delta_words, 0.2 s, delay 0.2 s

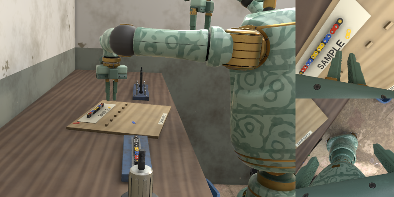R 212 33 1344, 0 100 0, 59 0 81, 110. L -126 292 1215, 1 100 0, 96 -1 28, 14. Camera 1205, 1 23 97, 100 -5 0

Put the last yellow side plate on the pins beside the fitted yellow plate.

R right 0 tipaway 0 L left 12 down 16 away 36 ccw 1 tipleft 1
